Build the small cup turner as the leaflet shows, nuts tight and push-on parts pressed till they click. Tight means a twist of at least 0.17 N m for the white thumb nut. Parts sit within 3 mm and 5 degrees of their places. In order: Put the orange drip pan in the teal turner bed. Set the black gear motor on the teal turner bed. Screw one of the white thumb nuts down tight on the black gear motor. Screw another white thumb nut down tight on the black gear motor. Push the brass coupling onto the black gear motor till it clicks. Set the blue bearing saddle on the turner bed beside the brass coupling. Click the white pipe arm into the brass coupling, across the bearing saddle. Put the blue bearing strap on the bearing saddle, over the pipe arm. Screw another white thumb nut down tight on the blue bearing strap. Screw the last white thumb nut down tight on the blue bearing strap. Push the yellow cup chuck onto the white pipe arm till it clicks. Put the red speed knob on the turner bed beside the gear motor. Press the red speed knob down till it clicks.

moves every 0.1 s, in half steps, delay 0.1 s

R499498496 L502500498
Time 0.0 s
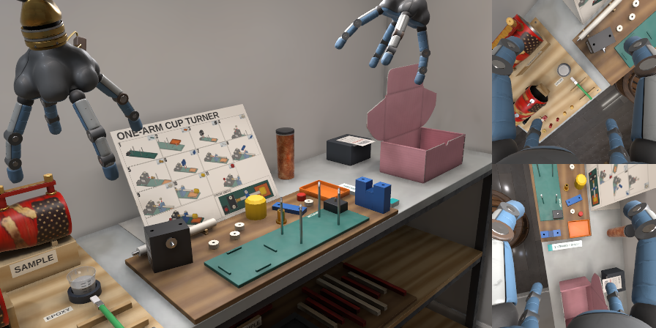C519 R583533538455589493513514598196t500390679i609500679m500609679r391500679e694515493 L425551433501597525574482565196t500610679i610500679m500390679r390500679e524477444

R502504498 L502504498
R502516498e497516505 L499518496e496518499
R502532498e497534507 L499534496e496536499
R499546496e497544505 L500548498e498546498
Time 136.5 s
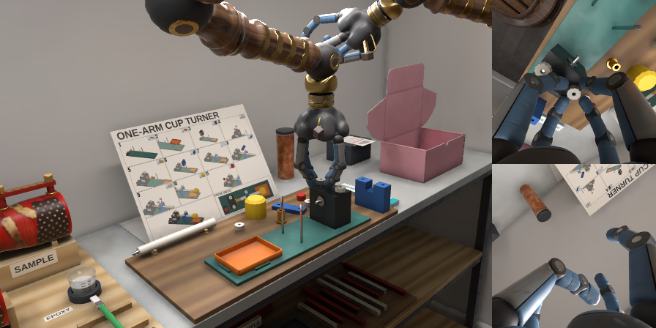C519 R548532557433558547453418533019t500534622i571516684m500572679r423500679e696515511 L540598505500600500423500437033t500526679i526500679m500473678r474500679e475493432

L499500496500398500500e514544479
L499500496500396502500
L500498498502396502500e516544478
L502500498502398500500
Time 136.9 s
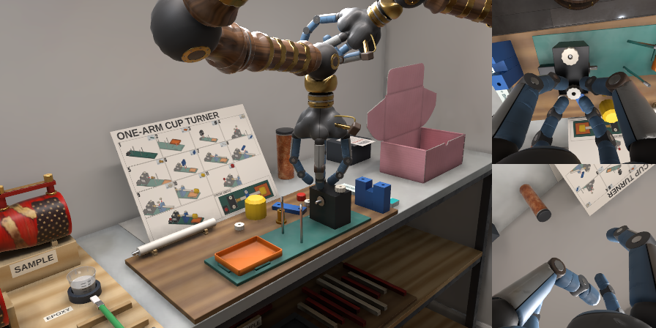C519 R548533557433558547453418533018t500534621i571516684m500572679r423500679e696515511 L540598505499600500500500400034t500526679i526500679m500473678r474500679e478506425

L500498498502398500500e522548477
L499500496500398502500
L499498496500398502500e530546477
L501500496502396500500
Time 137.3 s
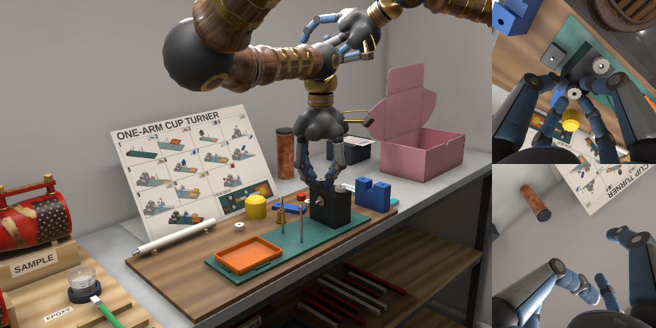C519 R548532557433558547453418533018t500534622i571516684m500572679r423500679e696515512 L540598505500600499570500428034t500526679i526500679m500473678r474500679e483516419

L500498498502396502500e534546477
L502500498500398502500
L500498498500398502500e539542482
L501500496502398502500
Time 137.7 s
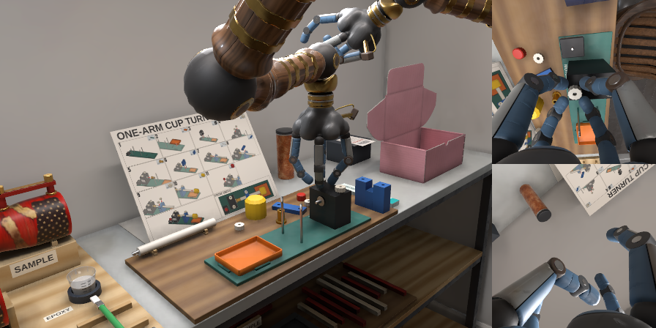C519 R548532557433558547453418533018t500534621i571516684m500572679r423500679e696515512 L540598505500600499599500489034t500526679i526500679m500473678r474500679e489524414

L499498496502398502500e545540480
L501500496502396500500
L502500498502398502500e547532488
L502500498500424502500
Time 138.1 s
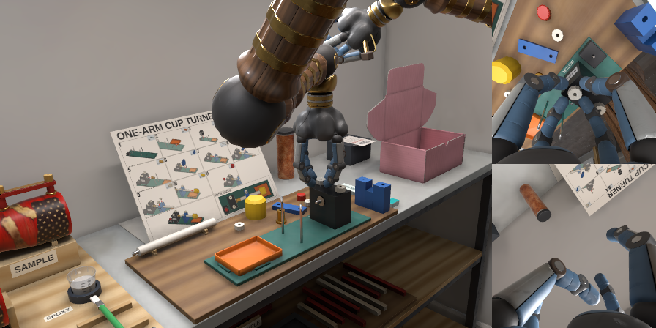C519 R548532557433558547453418533018t500534621i571516684m500572679r423500679e696515512 L540598505500600500578500563034t500526679i526500679m500473678r474500679e499534409

L500498498500466502500
hold
hold
L500498498500506500500t500496500i497500500m500503500r503500500
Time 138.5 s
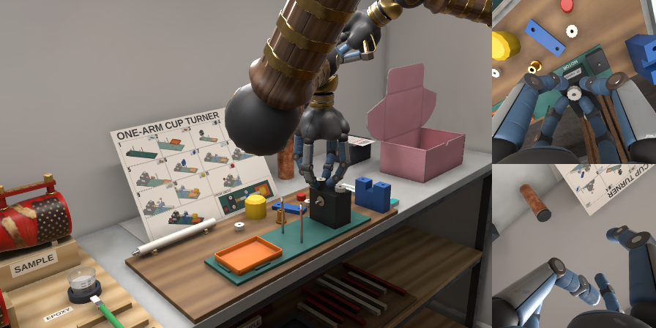C519 R548533557433558547453418533019t500534622i571516684m500572679r423500679e695515512 L540598505499600500560501580034t500526679i526500679m500473678r474500679e504537408

L500498498500512500500t500494500i496500500m500504500r504500500
L500498498500516500500i495500500m500504500r504500500
L500498498500524500500m500504500r504500500
L499498496500558500500t500495497i494500497m500506497r506500497e470478512
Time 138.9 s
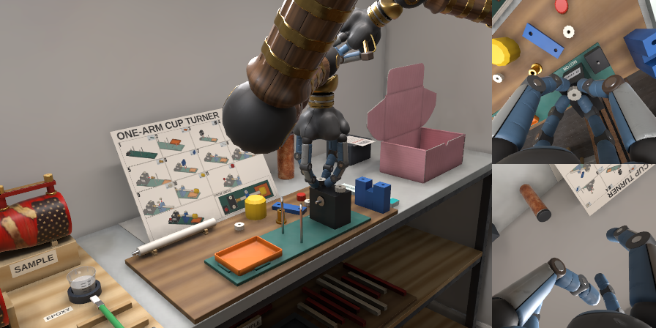C519 R548533557433558547453418533018t500534621i571516684m500572679r423500679e695515512 L540598505499600499568501574025t500521679i522500679m500477679r477500679e503536408

L499500496500592500500t500491495i488500493m500512493r513500493e453464520
L500498498500606498500t500488494i484500491m500516491r516500491e448454523
L498496498500608498500t500489494r516499491
L498496498500608498500t500488493i483501490m500517490r518499489e453450528
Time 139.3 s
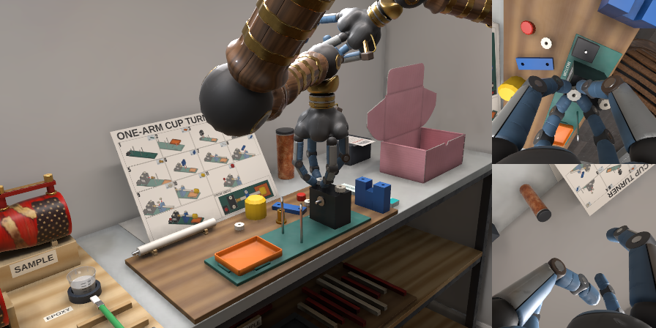C519 R548532557433558547453418533019t500534622i571516684m500572679r423500679e696515511 L540598505499600500600501505019t500519678i518499677m500480677r480501678e492528412

L497496496500610500500i484501491m501516491r518499490
L498496498500610500500i485501491e457446531
L498496498498608498500i484500491
L498496498498606498500e468444533
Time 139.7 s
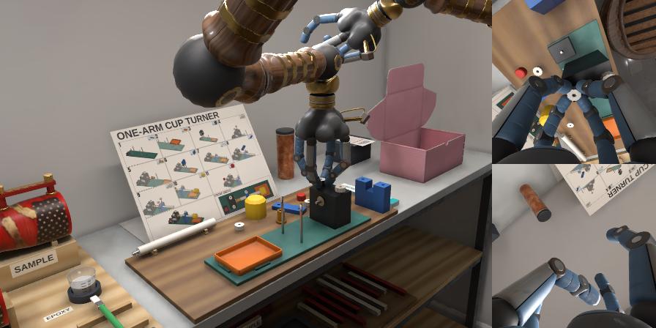C519 R548533557433558547453418533018t500534621i571516684m500572679r423500679e696515512 L540599505499600500572501431019t500519678i518500677m500480677r480500677e484517418

L498496498500606498500t500487493i483500491m500517491r518499490
L498496498500604500500e476446532
L498496498500604500500
L498496500500604500500e482448532
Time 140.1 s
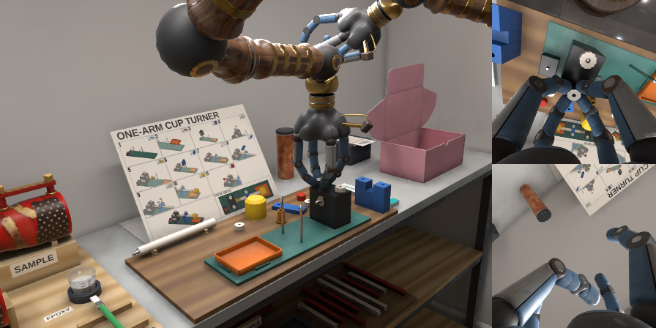C519 R548532557433558547453418533018t500534622i571516684m500572679r423500679e696515512 L540599505499600500511500401019t500519678i519500677m500480677r481500677e479508423

L498496500500604498500t500488493i484500491m499515492r516500491
L498496500498604500500
L498496500500604500500t500489494i485500492m499514493r515500492e494450532
L498496500500604500500
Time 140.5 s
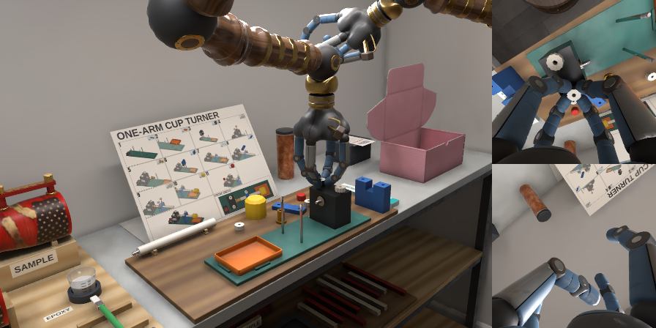C519 R548532557433558547453418533018t500534621i571516684m500572679r423500679e696515512 L540599505499600500438499422019t500519678i519500677m500480677r481500677e476499429

L498496500500602500500
L498496500500600500500i486500492m500513493r514499493e497460527
L500496500500598500500t500490494r513499493
L500496500500598500500t500490495i487500493m499512493e501460524
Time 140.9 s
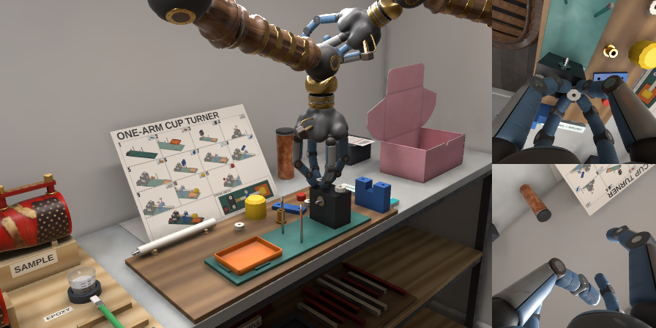C519 R548533557433558547453418533018t500534621i571516684m500572679r423500679e696515512 L540599505499600500400499495019t500519678i519500677m501480677r480500678e474487435

L500496500500600498500
L500496500500600498500t500491495r512500493e505464523
L502496498500600500500
L502496498500598500500i488501493m500512494r511500494
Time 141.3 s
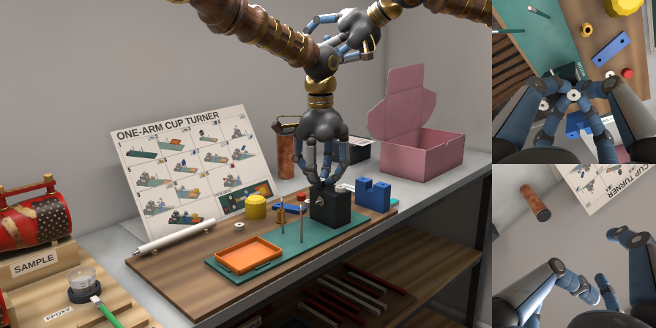C519 R548533557433558547453418533019t500534622i571516684m500572679r423500679e696515511 L540599505499600500424500565019t500518678i519499677m500480677r480500677e475479440

L500496498500598500500r512500494e508470521
L500496498500600500500
L502496498500598500500t500491495i487501493m500513493r514500493e510472520
L500496498500598498500
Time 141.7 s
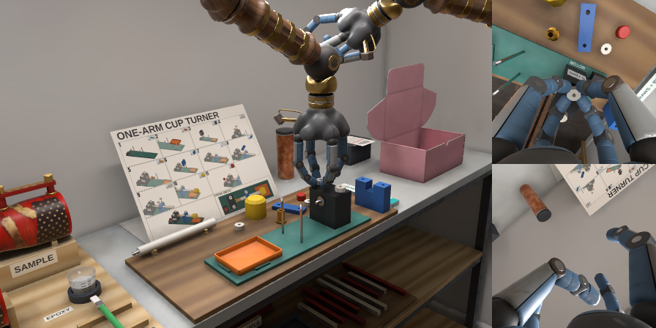C519 R548533557433558547453418533018t500534621i571516684m500572679r423500679e696515511 L540599505499600500488500599019t500518678i519499677m500480677r480500678e476473444

L500496498500598498500e510472518
L499496496500596500500e515462525
L499496496500586500500
L500496498500552500500
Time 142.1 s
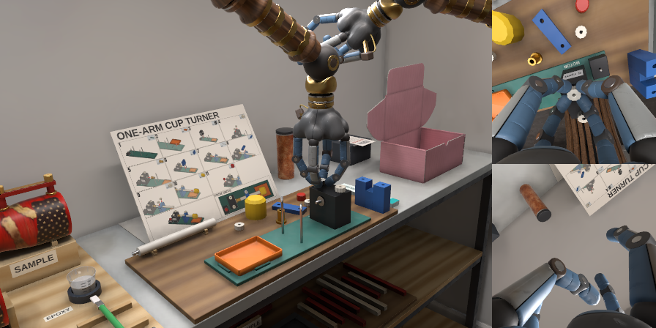C519 R548533557433558547453418533019t500534622i571516684m500572679r423500679e696515511 L540599505499600500556501583019t500519678i519500677m500480677r480500678e479466448

Le503494504
Lt500492496i490501495m500510495r511500494
Lt500494496i493501496m500508496r508499495
Lt500495497i494500497m500506497r507500496
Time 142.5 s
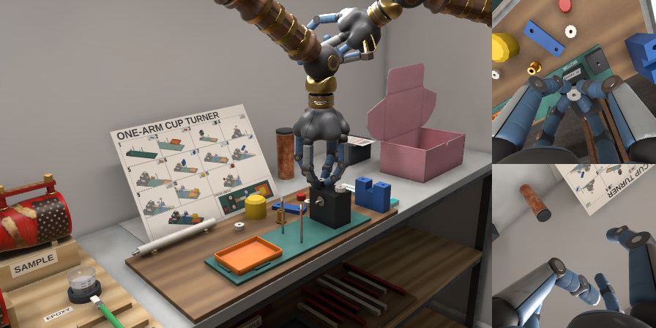C519 R548532557433558547453418533018t500534621i571516684m500572679r423500679e696515511 L540599505499600500562501579020t500519678i519500677m500480677r480500678e479465449

L499496496500494500500t500498499i498500499m500502499r502500499
L499496496500482500500t500501500i501500500m500499500r500500501e496516493
L500498498500448500500t500501500i501500500m500499500r499500500e487544476
L499498496500416500500t500502500i502500500m500498500r499500500
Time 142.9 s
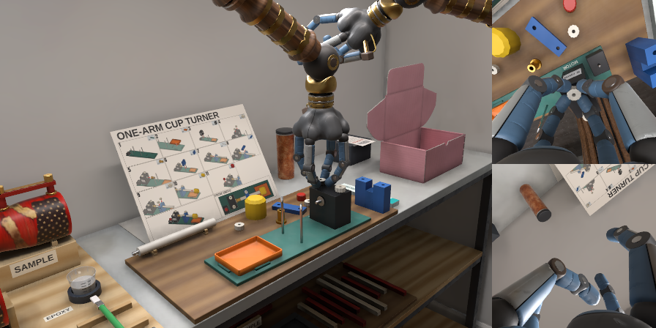C519 R548533557433558547453418533018t500534622i571516684m500572679r423500679e696515511 L540598505500600499545501589023t500520678i520500678m500478678r478500679e477469446

L499500496502404502500t500502500i502500500m500498500r498501499
L502498498502402502500t500503499i503500499m500497499r497501499
L502498498500400500500t500502500i502500500m500499500e497530484
L501500496500400500500t500503500i503500500r498500500
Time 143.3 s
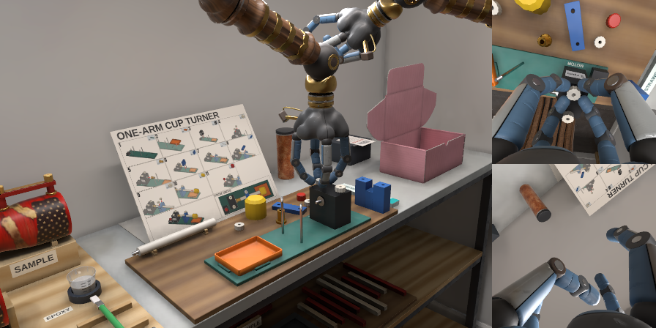C519 R548532557433558547453418533018t500534622i571516684m500572679r423500679e696515511 L540598505500600500473500596028t500523678i523500677m500476677r475500678e475477441

L502500498500402502500t500502501i503500501m500499501r499500501
L499500496500402502500t500502501m500498501e499532484
L499498496502400500500i502500501r499500501
L500498498502400500500t500501500e500534482
